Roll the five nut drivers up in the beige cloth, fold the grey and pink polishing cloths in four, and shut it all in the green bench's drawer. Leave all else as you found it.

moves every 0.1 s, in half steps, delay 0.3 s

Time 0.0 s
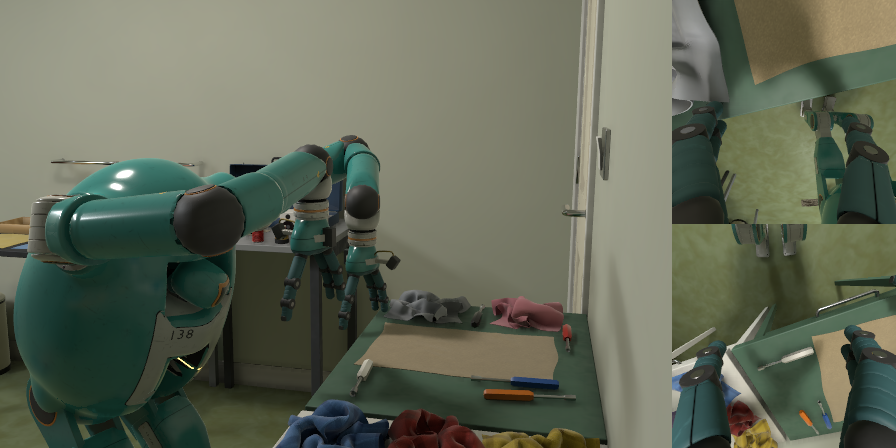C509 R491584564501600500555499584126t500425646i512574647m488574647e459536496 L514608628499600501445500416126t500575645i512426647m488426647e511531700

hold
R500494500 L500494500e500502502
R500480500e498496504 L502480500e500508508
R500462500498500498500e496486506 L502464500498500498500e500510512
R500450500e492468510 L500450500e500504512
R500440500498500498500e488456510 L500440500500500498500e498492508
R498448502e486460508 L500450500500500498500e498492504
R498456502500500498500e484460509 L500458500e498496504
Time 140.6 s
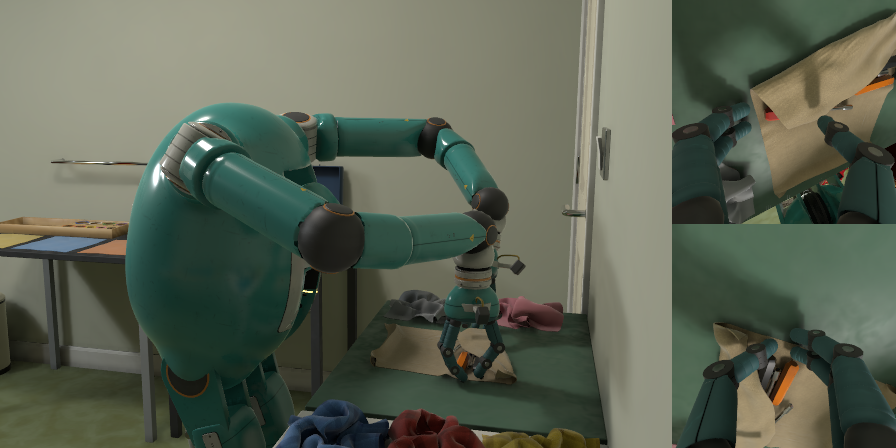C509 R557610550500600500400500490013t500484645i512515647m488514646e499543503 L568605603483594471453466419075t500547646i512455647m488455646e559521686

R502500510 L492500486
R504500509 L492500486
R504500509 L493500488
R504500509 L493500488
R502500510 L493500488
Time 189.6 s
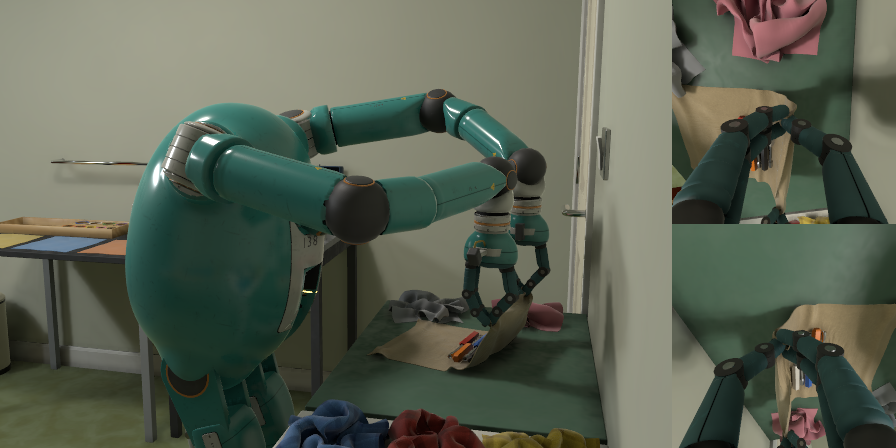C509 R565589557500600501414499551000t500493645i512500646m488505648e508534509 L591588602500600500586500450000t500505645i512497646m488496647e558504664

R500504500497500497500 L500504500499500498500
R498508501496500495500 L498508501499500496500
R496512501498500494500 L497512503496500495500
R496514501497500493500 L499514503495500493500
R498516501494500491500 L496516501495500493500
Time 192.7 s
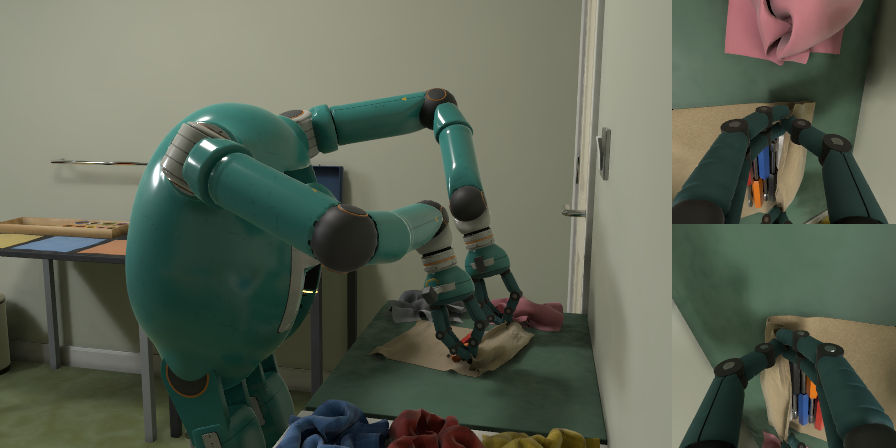C509 R557605562530594482419535547000t500493645i512500646m488505648e503544507 L583604607529594483582466453000t500505645i512497646m488496648e558504676

R482502509 L483500511
R482500509 L483500511e498492505
R484500508 L483500511
R488500507 L487500510
R490502506 L490502508
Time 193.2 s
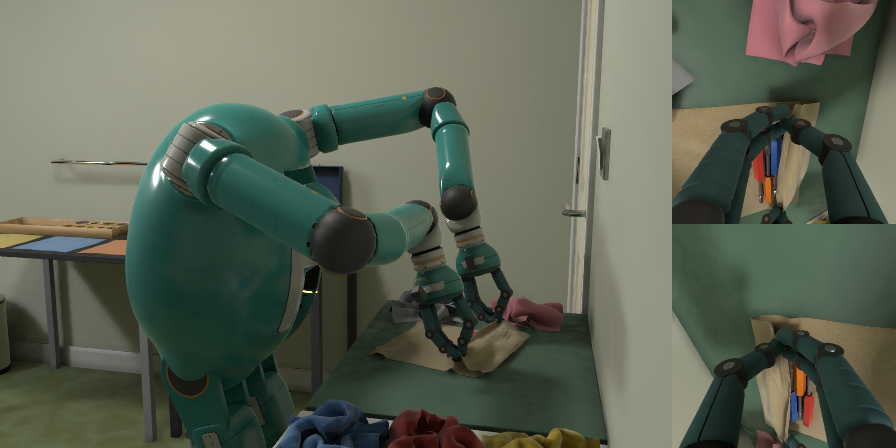C509 R552605565530594483419535547000t500493645i512500646m488505648e503545507 L578604610529594483581466453000t500505645i512497646m488496648e558502678

R493500503 L495502504
L498500501
R500500500
hold
Ri500486491 Lt500481489m500519490
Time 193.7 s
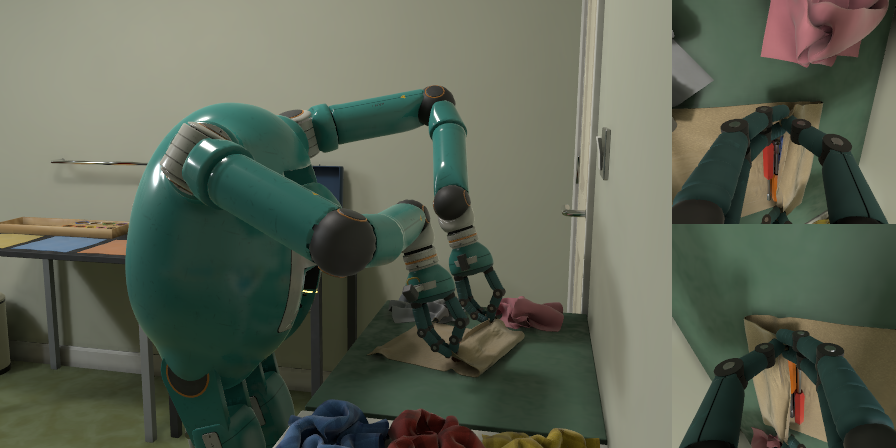C509 R550605566530594483419535547000t500493645i512500646m488505648e503546507 L576604611529594483581466453000t500505645i512497646m488496648e558502679

R498498501t500513492i500494495m500488493 L498500501t500489493i500508495m500510494
R496498501t500496498i500510499m500505497 L496500501t500506499i500492499m500494498
R495498504t500484500i500521500m500517498 L495498504t500518501i500481500m500483499
R493498505t500481501i500524501m500519499 L493498505t500520502i500478501m500481500
R493498505t500484502i500519502 L493498503t500517502i500482501m500484501
R493498505t500494501i500508501m500507501 L493498503t500507500i500492500m500492500
R493498505 L493498505t500501500i500498500m500498500
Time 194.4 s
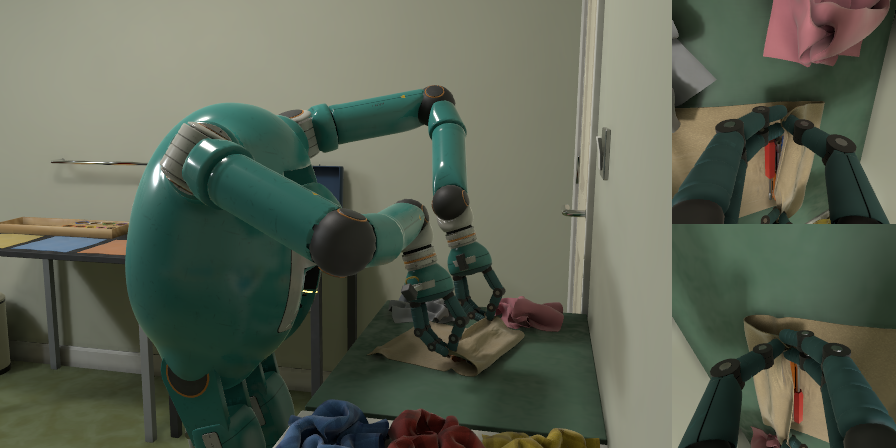C509 R549605567530594483419534547009t500485644i512511645m488512646e503546508 L575604612529594483581466453009t500514645i512488646m488488646e558502680

R493498505t500501500 L493498505i500501500
R495498504i500499500 L494498502t500499500
R494498502 L494498502
hold
hold
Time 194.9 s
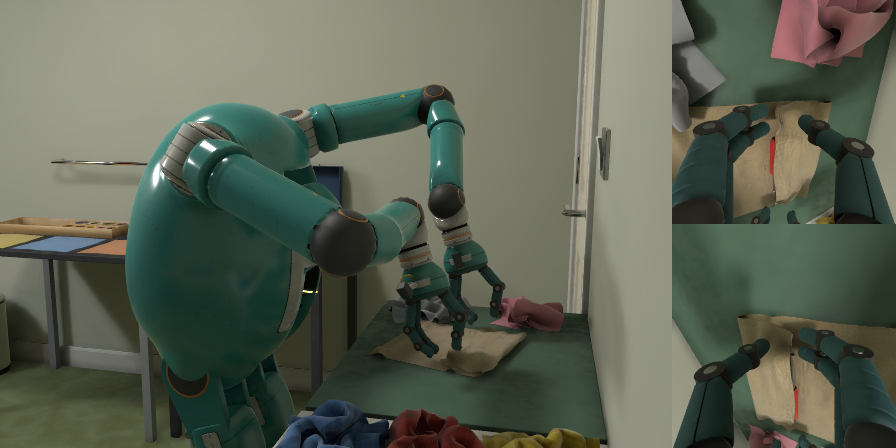C509 R547604568530594483419535547031t500475646i512524647m488523647e503546508 L573604613529594483581466453031t500524646i512476646m488477647e557502681

hold
R493492509502500506500t500505500i500495500m500495500 L487494501503500503500t500495500i500505500m500505500
R481484518506500510500 L471484503506500509500
R472478526510500515500t500505500i500495500m500495500 L459478505508500516500t500495500m500505500e494470491
R463478532512500519500t500505499i500496499m500496499 L452480508512500519500t500497499m500502499
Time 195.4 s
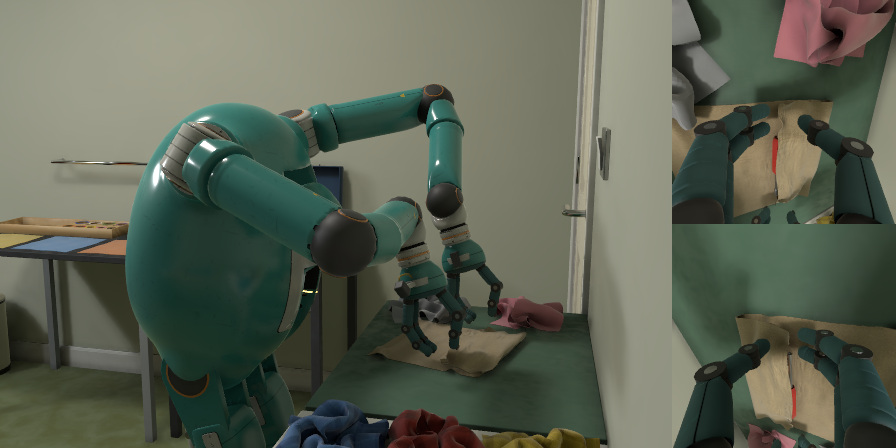C509 R546603569528594483418533547028t500477646i512522647m488523647e504546508 L572603613528595484582467452029t500523646i512477646m488478647e557501681

R458490536512500519500t500501500i500499500m500499500 L446492515512500519500t500491497i500506498m500507498
R452502536512500519500t500501500i500499500m500499500 L444504522512500519500t500496499i500502500m500502500
R448512538510500520500 L444512526512500519500t500492497i500506498m500506498
R450514537509500518500 L446514527511500517500t500504502i500499501m500498501
R456514530508500516500 L456514524508500516500e499502498
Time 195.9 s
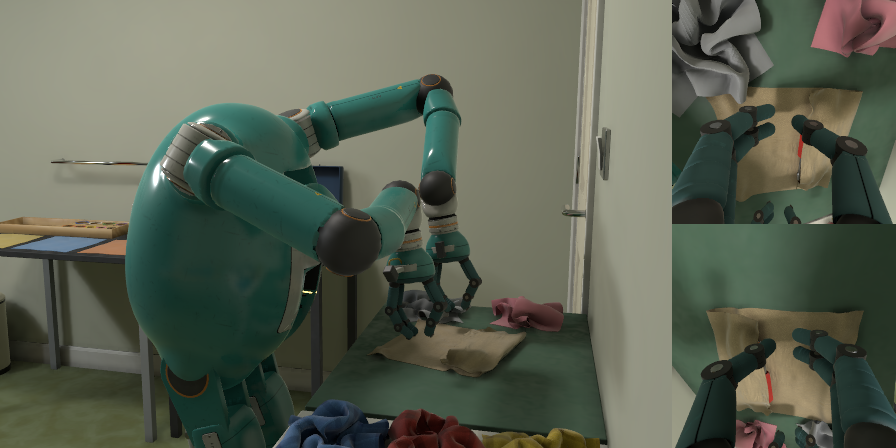C509 R535600577512599493414514550018t500482645i512517646m488518647e505547510 L558600617513599493586486450012t500514644i512484645m488485645e556496680

R466512524507500512500 L466510518507500512500t500506502
R484506513505500507500 L481504507
L493504503
R500500500
hold
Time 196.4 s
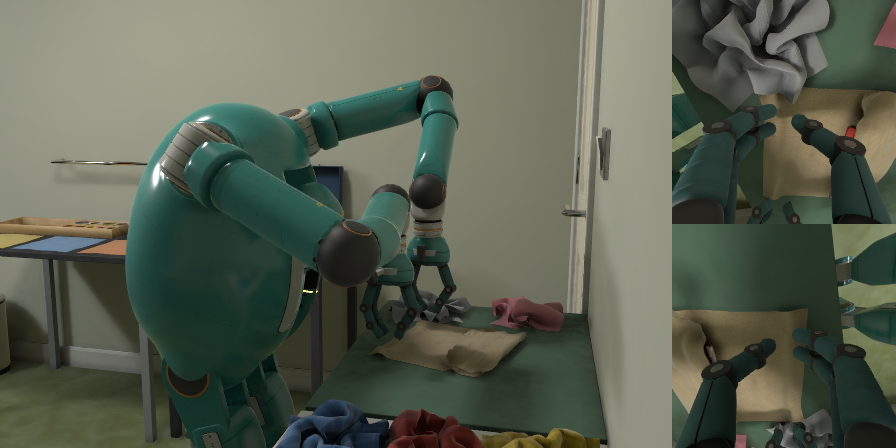C509 R525603585500600500413500550017t500482645i512517647m488517647e505552513 L547603622501600500586499450017t500518645i512484646m488483646e556497679

R500502500 L500502500
R499514498 L498514501
R499526498 L497526499
R498532501 L497530497
R498528501 L495528498
R500518500 L496518501
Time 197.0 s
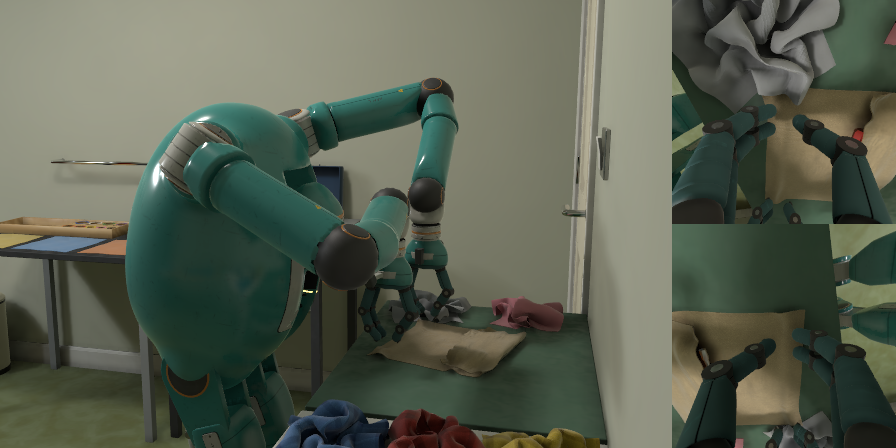C509 R524606585500600500413500550017t500482645i512517647m488517647e504553513 L547606622501600500586499450018t500518645i512484646m488483646e557499678

hold
R500500500
hold
hold
hold
R500502500 L502502499
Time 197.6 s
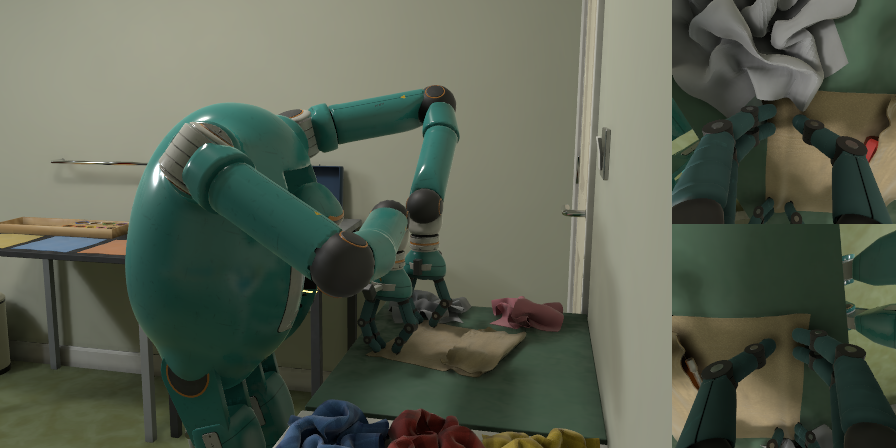C509 R524610585500600500413500550017t500482645i512517647m488517647e503555513 L546609622501600500586499450018t500518645i512484646m488483646e558502677

R500504500 L502504499
R500506500 L499504498
L500504500
Rt500499500 L500504500
L500504500i500499501m500499501
hold
Ri500501500
Li500498501
Ri500501501 Lm500498501
Rt500503501i500497501m500497501 Lt500496500i500503501m500503501
Rt500504500i500496500m500496500 Lt500495500i500504500m500504500
Rt500505500i500495500m500495500 Li500505500
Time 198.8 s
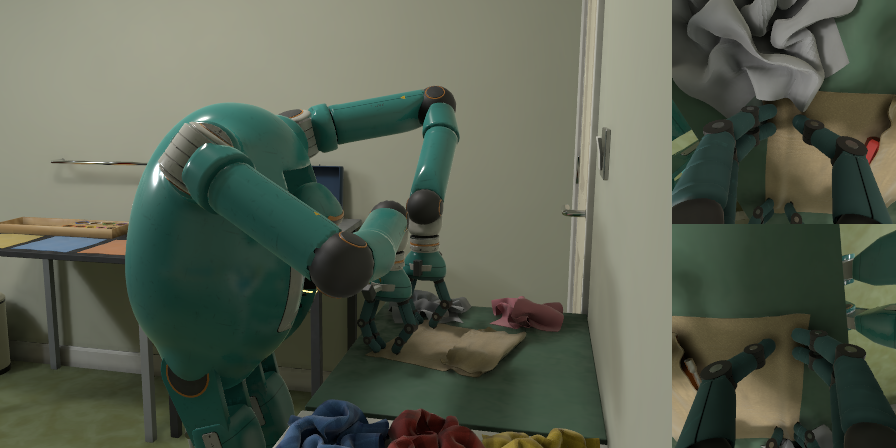C509 R524610585500600500413500550017t500482645i512517646m488517646e503555513 L546610622501600500586500450017t500518645i512484646m488484646e558502677

R502504499t500505500i500495500m500495500 L502504499t500495500i500505500m500505500
Rt500505500i500495500m500495500 Lt500495500i500504500
Rt500505500i500495500m500496500 Lt500495500i500504500m500504500
Rt500505500i500495500m500495500 Lt500495500i500504500m500504500
Rt500505500i500495500m500496500 Lt500495500i500504500m500504500
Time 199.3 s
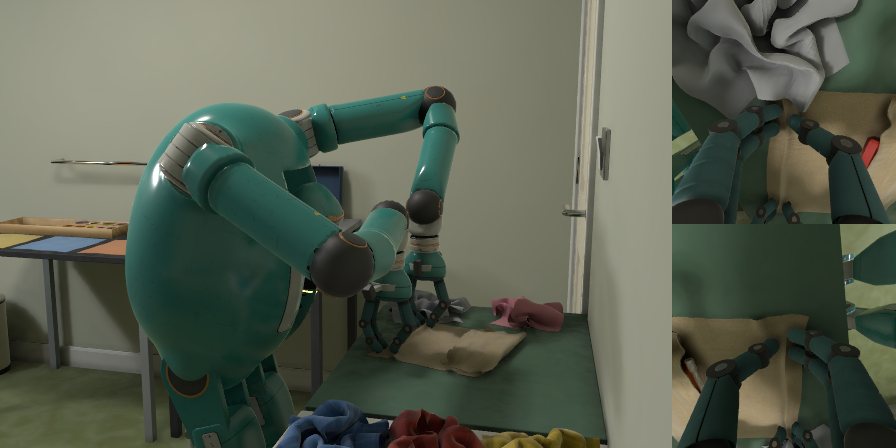C509 R524610585500600500413500550006t500488646i512511647m488511646e503555513 L546610622501600500586499450005t500512645i512490646m488489646e558502677

Rt500505500i500495500m500496500 Lt500495500i500504500
R498506501t500501500i500495500m500495500 Lt500495500i500505500m500504500
Ri500494500m500495500 Lt500499500m500504501
R498506501m500494499 Lt500500499i500503499m500505500
R499504498t500506497i500496498m500497498 Li500501499m500506499
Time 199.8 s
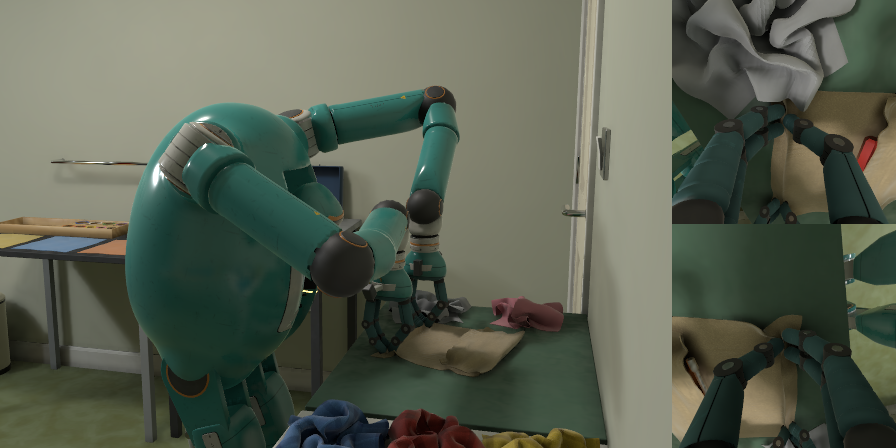C509 R525610585500600500413500550000t500492646i512506647m488507647e503555513 L546610622501600500586499450000t500507646i512493647m488493646e558502677

Rt500515493i500491495m500491495 Lt500489496i500507497m500506497
Rt500523488i500485491m500486492 L502504499t500481491i500513494m500511494
R500504500t500524487i500484491m500484492 Lt500475487i500517491m500516491
Lm500516491
Li500516492
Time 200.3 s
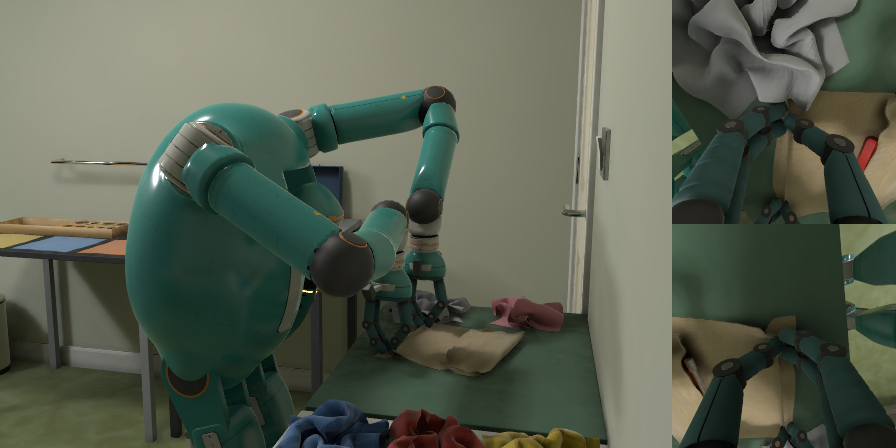C509 R524610585500600500413500550000t500492646i512502646m488504646e503555513 L546610622501600500586499450000t500507646i512495647m488495647e558502677

hold
hold
R500506500 L501504502
hold
L499506503
hold
